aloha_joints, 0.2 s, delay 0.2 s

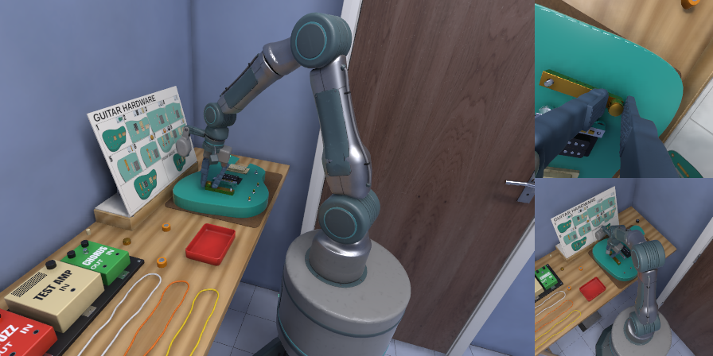R joints 16 16 118 9 36 52, 511 -111 71, 19 4 -98, 95 26 19, 23. Torso joints 99. Base. Camera 58 654 575, 26 -84 -47, -94 -34 9
[0.275, 0.287, 2.057, 0.157, 0.632, 0.911, 0.26, 0.099, 0.000, 0.000, 0.000]

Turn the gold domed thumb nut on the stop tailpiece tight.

[0.258, 0.299, 2.040, 0.150, 0.640, 0.935, 0.26, 0.098, 0.000, 0.000, 0.000]
